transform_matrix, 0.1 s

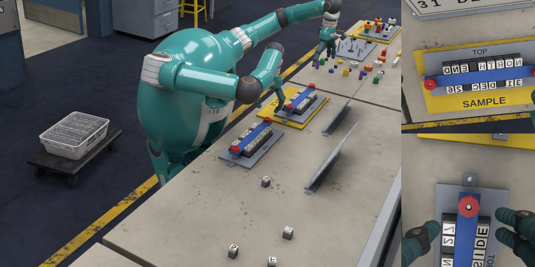R 242 185 118, 1 1 -100, 94 34 2, 56, tips 0 -37 146, 12 36 147, -12 36 147. L 276 517 248, 1 0 -100, 3 -100 0, 126, tips 0 75 145, 12 -74 147, -12 -74 147. Base. Camera 1148 -1241 954, -57 64 -51, 73 68 4
right matrix: -0.337 0.941 0.014 0.242 0.941 0.337 0.010 0.185 0.005 0.017 -1.000 0.118; gripper: 0.056; thumb: 0.000 -0.037 0.146; index: 0.012 0.036 0.147; middle: -0.012 0.036 0.147
left matrix: 1.000 0.026 0.006 0.276 0.026 -1.000 0.000 0.517 0.006 0.001 -1.000 0.248; gripper: 0.126; thumb: 0.000 0.075 0.145; index: 0.012 -0.074 0.147; middle: -0.012 -0.074 0.147
base: 0.000 0.000 0.000

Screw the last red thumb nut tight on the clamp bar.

right matrix: -0.337 0.941 0.007 0.244 0.941 0.337 0.005 0.165 0.003 0.008 -1.000 0.170; gripper: 0.069; thumb: 0.000 -0.044 0.146; index: 0.012 0.043 0.147; middle: -0.012 0.043 0.147
left matrix: 1.000 0.026 0.006 0.276 0.026 -1.000 0.000 0.517 0.006 0.000 -1.000 0.248
